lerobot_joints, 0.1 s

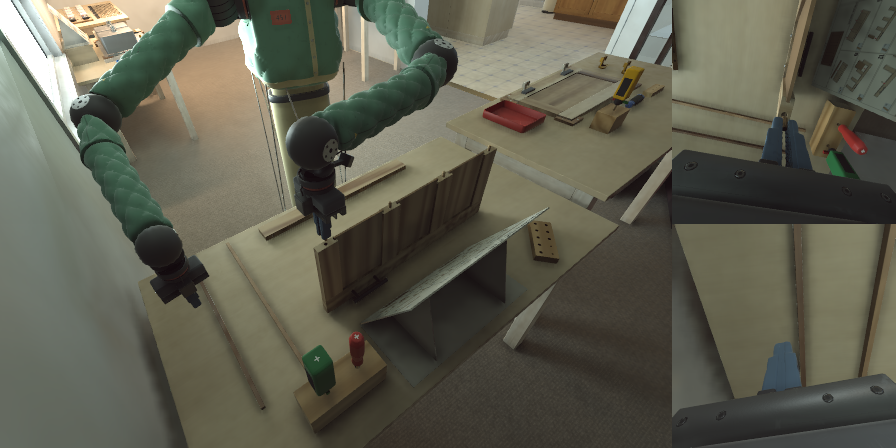R joints 62 46 -76 74 73 -79 -3, 886 -421 83, 0 0 -100, -49 87 0, 0. L joints 76 9 -75 64 72 -95 -14, 937 -81 285, 0 0 -100, 92 39 0, 6. Torso joints 831. Base. Camera 1436 -133 782, -71 11 -69, 22 97 -7
{"right_j1.pos": 62.4, "right_j2.pos": 46.1, "right_j3.pos": -76.0, "right_j4.pos": 73.6, "right_j5.pos": 73.5, "right_j6.pos": -78.5, "right_j7.pos": -2.8, "right_grip.pos": 0, "left_j1.pos": 76.5, "left_j2.pos": 9.4, "left_j3.pos": -75.4, "left_j4.pos": 64.3, "left_j5.pos": 72.3, "left_j6.pos": -94.6, "left_j7.pos": -14.5, "left_grip.pos": 6, "t1.pos": 831.1, "forward.pos": 0.0, "left.pos": 0.0, "turn_left.pos": 0.0}

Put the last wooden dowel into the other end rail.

{"right_j1.pos": 62.4, "right_j2.pos": 46.1, "right_j3.pos": -76.0, "right_j4.pos": 73.6, "right_j5.pos": 73.5, "right_j6.pos": -78.5, "right_j7.pos": -2.8, "right_grip.pos": 0, "left_j1.pos": 76.3, "left_j2.pos": 9.3, "left_j3.pos": -75.4, "left_j4.pos": 64.0, "left_j5.pos": 72.1, "left_j6.pos": -94.3, "left_j7.pos": -14.7, "left_grip.pos": 0, "t1.pos": 831.1, "forward.pos": -0.2, "left.pos": -0.1, "turn_left.pos": 0.0}
